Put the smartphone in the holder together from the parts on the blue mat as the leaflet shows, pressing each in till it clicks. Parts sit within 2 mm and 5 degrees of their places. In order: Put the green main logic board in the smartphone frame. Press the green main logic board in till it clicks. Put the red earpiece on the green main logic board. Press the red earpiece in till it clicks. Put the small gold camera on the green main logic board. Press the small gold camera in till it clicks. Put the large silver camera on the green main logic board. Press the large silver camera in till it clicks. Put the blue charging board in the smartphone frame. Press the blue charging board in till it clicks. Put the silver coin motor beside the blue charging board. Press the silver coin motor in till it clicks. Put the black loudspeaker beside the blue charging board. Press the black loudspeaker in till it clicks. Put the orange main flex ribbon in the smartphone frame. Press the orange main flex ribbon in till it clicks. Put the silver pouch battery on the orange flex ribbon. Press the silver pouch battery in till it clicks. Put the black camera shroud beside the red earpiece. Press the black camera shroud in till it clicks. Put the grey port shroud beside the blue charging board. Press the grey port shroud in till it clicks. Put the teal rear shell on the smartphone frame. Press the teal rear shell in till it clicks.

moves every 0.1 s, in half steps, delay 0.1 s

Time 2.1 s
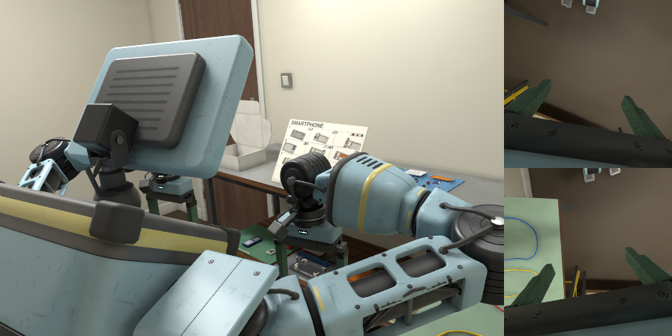C516 R518609424501600500416501554110e569566367 L443600476499600500416499554110e371556499

hold
E500510
E500536
E500568
E500594
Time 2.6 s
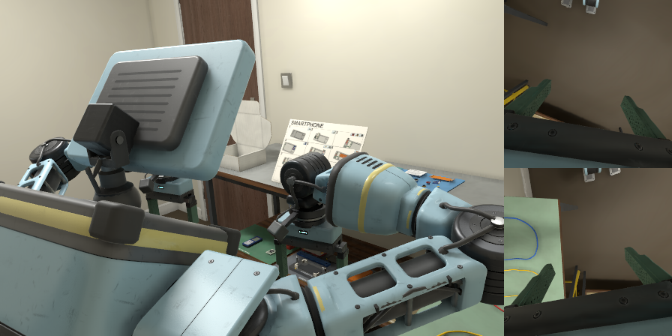C516 R518609424501600500416501554110e569566367 L443600476499600500416499554110e371556499

E500601
E500585
E500554
hold
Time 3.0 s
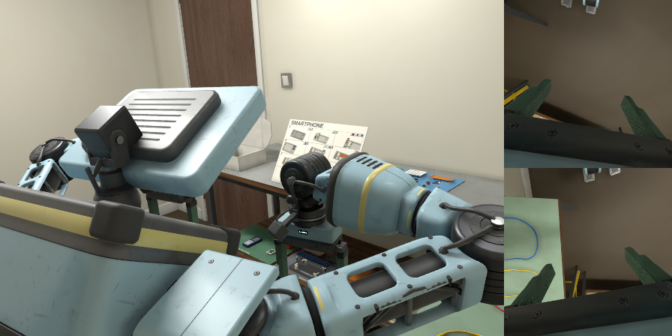C516 R518609424501600500416501554110e569566367 L443600476499600500416499554110e371556499

hold
hold
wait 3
R500498500 L500498500
R500492500e500510504 L500492500e503510505
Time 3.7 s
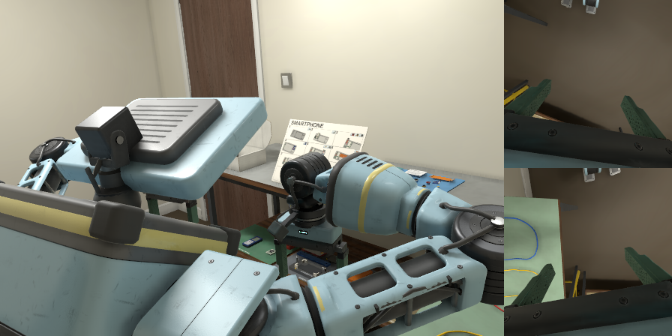C516 R518609424501600499416501554110e569566367 L443600476499600500416499554110e371556499

R500478500e501512509 L500478500e510516508
R500466500e499504510 L500466500e511508507
R500454500502500499500e496494509 L500454500502500499500e512498504
R500444500e495484510 L500444500e511488502
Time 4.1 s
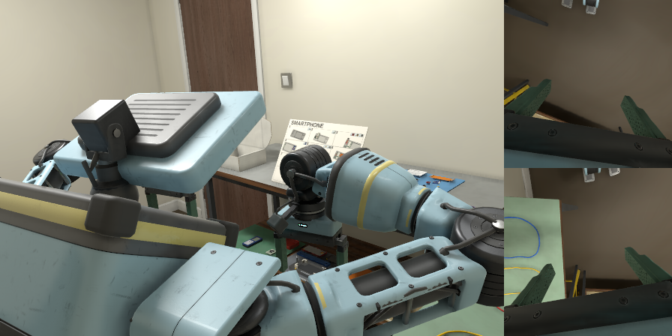C516 R518603424501600500416501554110e568567369 L443594476499600500416499554110e373557500

R500456500e494482506 L500456500e509484499
R499460498e493476504 L500460500e507480496
R500456500e493470500 L500456500e504472495
R500452500e493466500 L499452498502500499500e503468493
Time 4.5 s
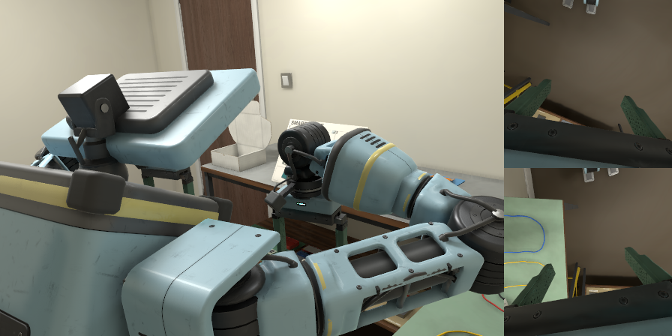C516 R518593423501600501416501554110e567561370 L443584476500600500416500554110e375553499

R500458500502500499500e492468498 L499456498e502470492
R499460498e492468495 L500460500e501468490
R500458500e490466495 L500460500e500466488
R500458500e489464493 L500460500e499466487
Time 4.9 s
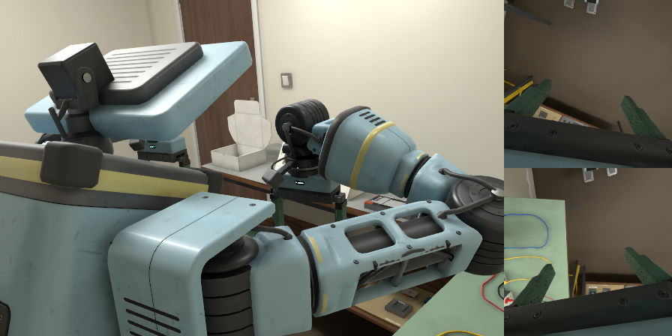C516 R518583423502600501416501554110e565554369 L443574476500600501416500554110e375545497

R500458500e487460491 L500456500e498462485
R499460498e486464492 L500458500e498466485
R500466500e485470491 L500466500e498472482
R501472502e483472487 L500474500498500501500e496474479
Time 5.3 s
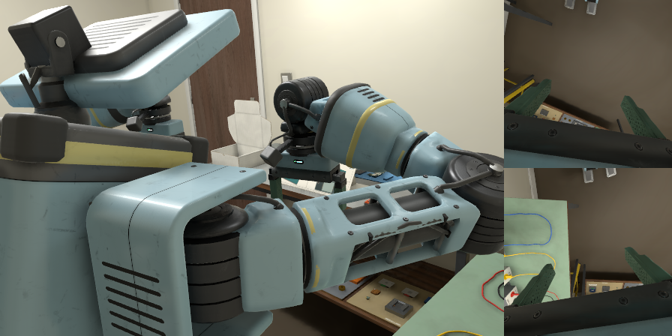C516 R518574423502600501416501554110e562546367 L443565476500600501416500554110e374538494

R501486502498500501500e481480486 L501486502e496482479
R500502500497500502500e488498496 L501502502497500502500e500502488
R501508502 L501508502
hold
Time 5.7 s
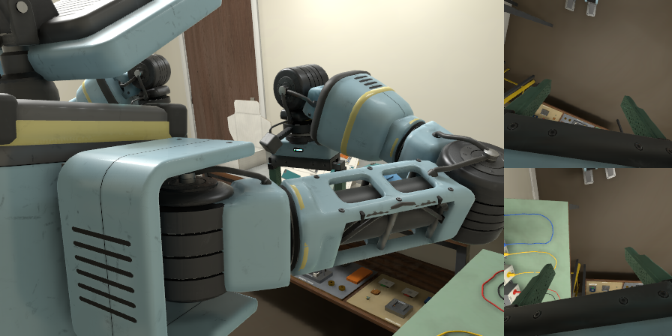C516 R518572423500600499416501554110e560545366 L443563476499600499416500554110e374537491

hold
hold
R499498498500520500460e503480493
R500498500500542500460e506460487
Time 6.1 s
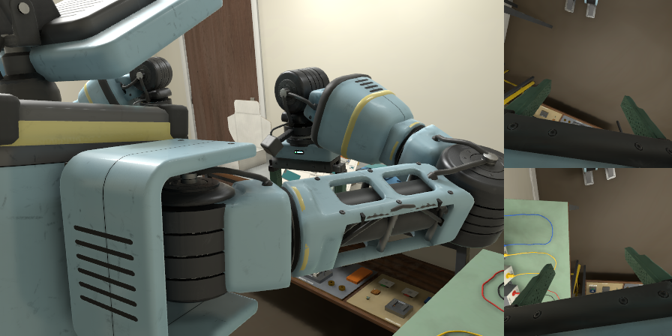C516 R518572424501600500417501555108e560543365 L443563476499600499416500554110e374537491

R500496500501568502460e506442480
R500498500501586502500e504454483
R500496500500586500500
R500498500500576500500
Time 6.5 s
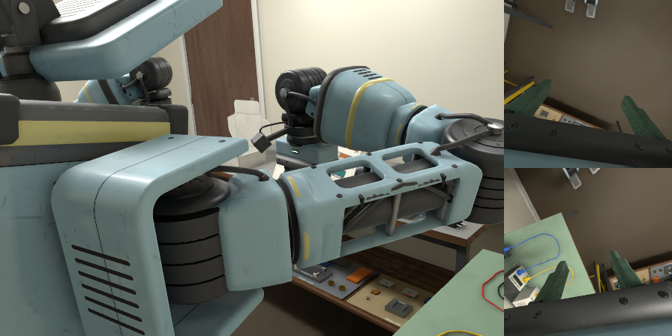C516 R518572424500600500456500590060e561535362 L443563476499600499416500554110e374537491

R500498500500554500500
R500500500500530500500
R500500500500512500500
R500498500500504500500
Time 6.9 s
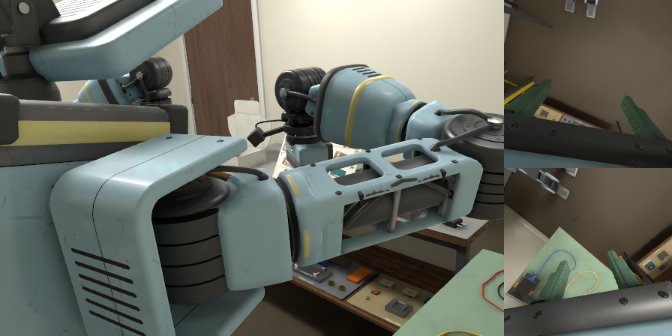C516 R518572424500600500489500599060e561535362 L443563476499600499416500554110e374537491

hold
hold
E498498
E482484
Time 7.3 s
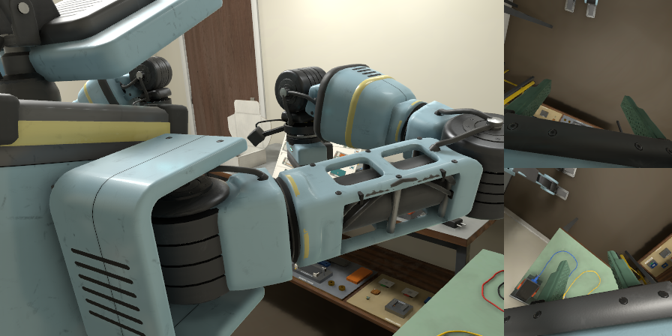C516 R518572424500600500490500600060e561535362 L443563476499600499416500554110e374537491

E453458
E418428
E390403
E375391
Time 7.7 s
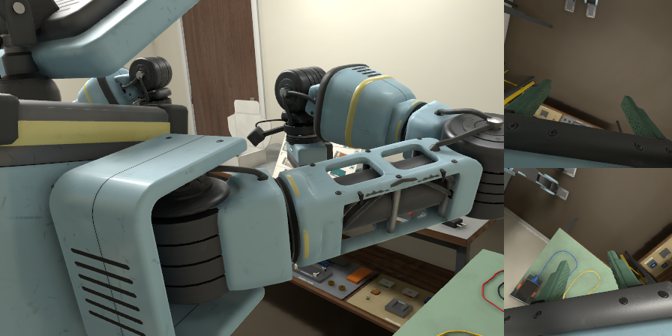C516 R518572424500600500490500600060e561535362 L443563476499600499416500554110e374537491

E378393
E398410
E432440
hold
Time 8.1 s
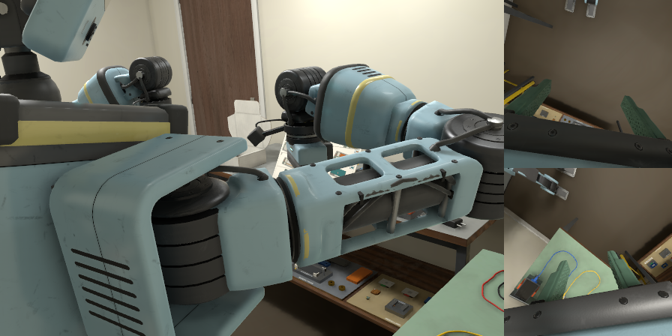C516 R518572424500600500490500599060e561535362 L443563476499600499416500554110e374537491

hold
hold
hold
hold
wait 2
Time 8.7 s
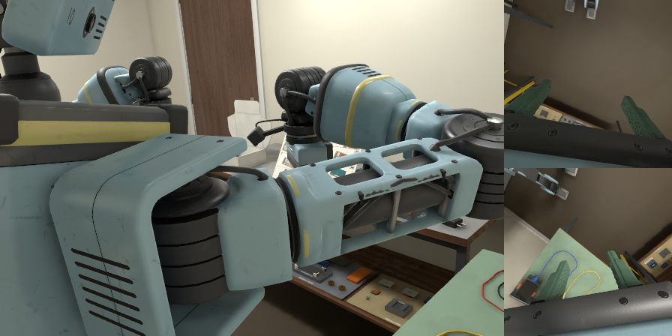C516 R518572424500600500490500599060e561535362 L443563476499600499416500554110e374537491

B503502500
B510506500
B519511500
B528516500
B536521500
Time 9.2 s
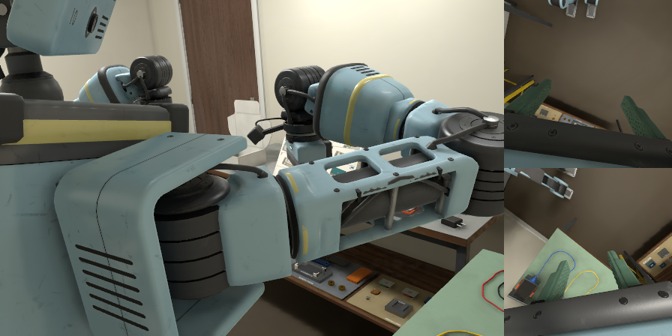C516 R518571429500600500490500600060e561535371 L443562482499600500416499554110e374537500

B543526500
B549529500
B554531500
B557533499
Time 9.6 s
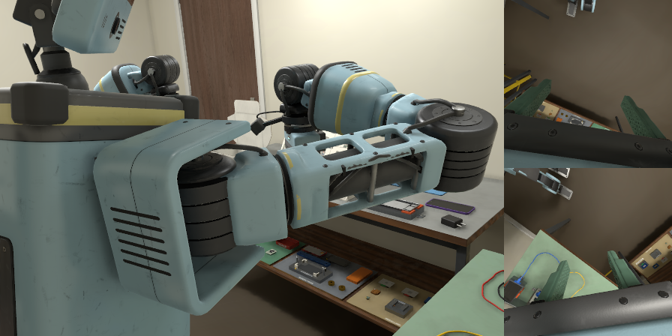C516 R519572452500600500490500599060e562535395 L444562504499600500416500554110e375537524

B558534499
B558534500
B557534500
B554532500
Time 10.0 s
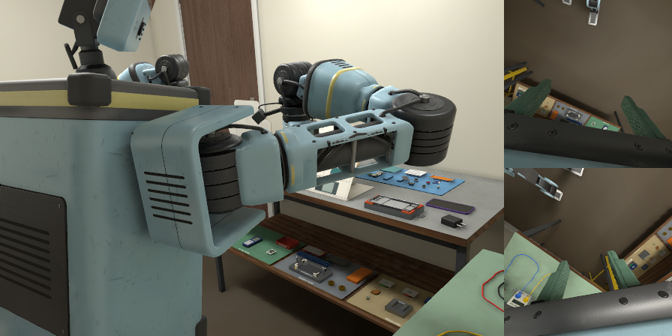C516 R520572482500600500490500600060e563535424 L445563534499600499416500554110e376537553

B550529500
B545526500
B539523500
B531518500
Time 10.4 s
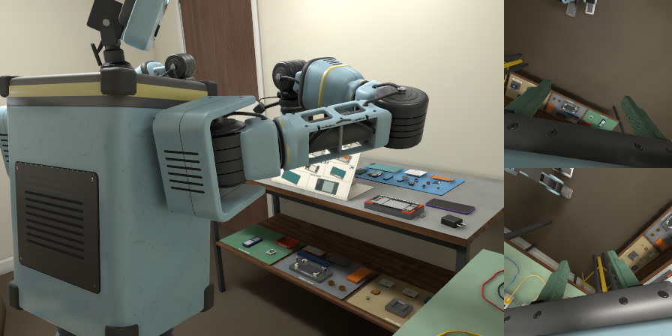C516 R521572507500600499490501600060e564535447 L447563559499600499416500554110e377537576

B522513500
B513508500
B506503500
B505500502
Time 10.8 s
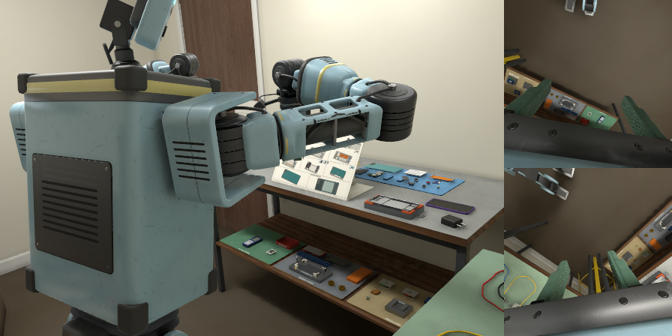C516 R522572517500600499490501600060e564535455 L447563569499600499416500554110e378537584

B510499505
B518499509
B526499512
B533499516
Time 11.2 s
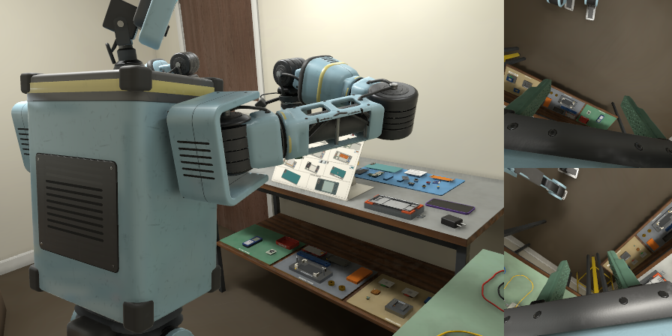C516 R523571522500600500488500599060e568535464 L448562573499600500415500552110e379537588

B540498519
B546498522
B551498525
B556498527
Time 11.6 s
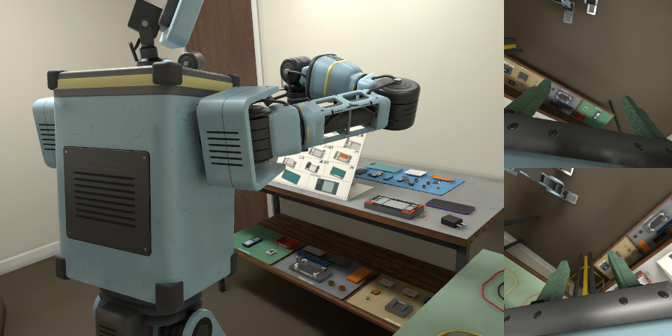C516 R530572542500600500482500598060e579535489 L451562589499600500412500547110e381537601

B560498529
B564497531
B567497533
B569498534
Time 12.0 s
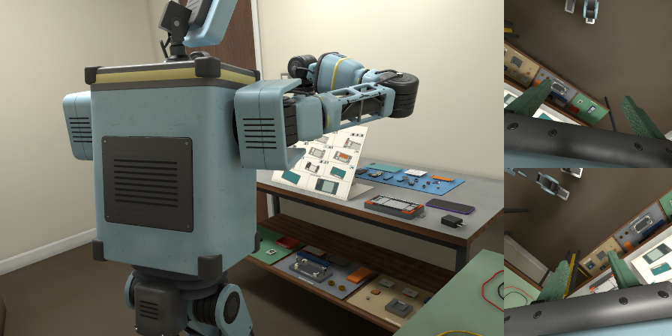C516 R537572573500600500474500596060e591535526 L455563613499600499408500539110e384537619

B571498535
B572498536
B572498536
B572497535
